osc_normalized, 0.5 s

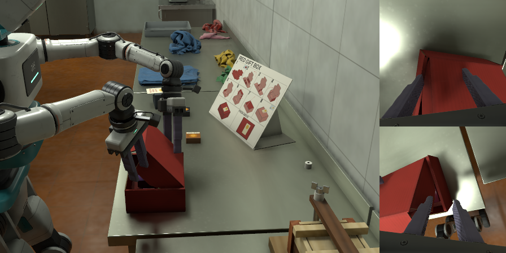R 443 -230 166, 15 30 -94, -51 -79 -33, 43. L 553 -1 113, -4 -34 -94, 27 -91 32, 82. Base. Camera 463 -1291 750, 10 91 -40, 99 -12 -1

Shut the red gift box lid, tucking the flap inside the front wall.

[-0.051, -0.042, 0.284, -0.017, -0.010, -0.536, -0.03, 0.020, -0.002, -0.118, 0.000, 0.000, 0.000, -0.28, 0.000, 0.000, 0.000]
